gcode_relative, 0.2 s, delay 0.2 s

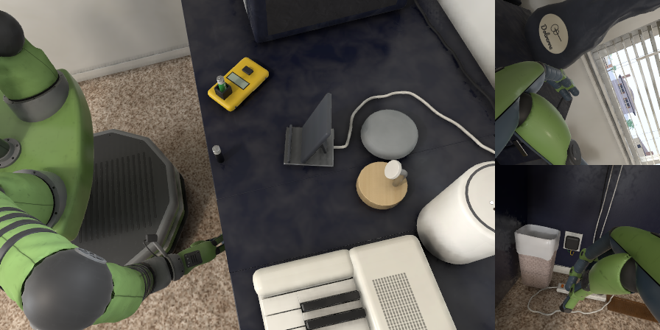R 475 -319 484, 33 38 -86, 94 -10 32, 9, tips 15 28 146, 24 51 144, 6 52 144. L 592 125 1197, 53 -85 8, -84 -51 18, 118, tips 15 27 141, 23 -110 144, 6 -110 144. Camera 619 -559 1446, -2 42 -91, 97 -20 -11

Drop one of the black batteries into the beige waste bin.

T1 G91 G1 X31.8 Y28.5 Z-14.5 A-1.8 B-4.6 C-5.6 S0.0
T1 M100 (thumb) -0.7 1.4 0.0
T1 M100 (index) -0.8 -1.0 -1.1
T2 G91 G1 X0.0 Y-0.1 Z0.0
